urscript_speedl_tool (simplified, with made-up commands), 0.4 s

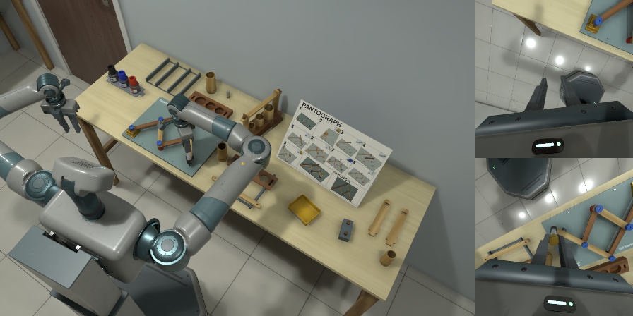R -211 1375 972, 0 100 0, -37 0 93, 25. L -687 1331 1031, -1 100 0, 100 1 -10, 36. Base. Camera 1534, 0 83 55, 100 0 0

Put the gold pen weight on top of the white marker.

right: speedl(in_tool([0.001, -0.002, 0.005, 0.00, 0.00, 0.00]), a=5)
right: rq_move(255)
left: speedl(in_tool([0.000, 0.000, 0.000, 0.00, 0.00, 0.00]), a=5)
left: rq_move(183)
set_base([0.000, 0.000, 0.000])
